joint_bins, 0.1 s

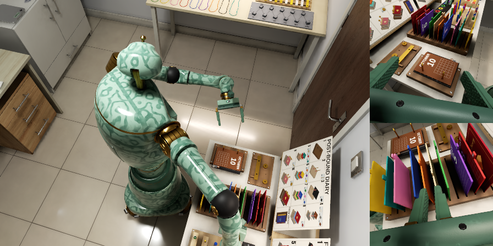R joints 1 106 -90 90 23 77 -8, 157 -553 152, 59 50 -64, 62 -78 -5, 13. L joints 55 -3 -56 58 -106 85 -114, 433 -167 200, -38 -81 -45, -85 49 -18, 110. Torso joints 373. Base. Camera -187 -711 1521, 27 44 -86, 84 -55 -2

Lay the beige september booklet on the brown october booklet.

129 124 132 126 129 121 129 29 128 128 128 128 128 128 128 255 128 128 128 128
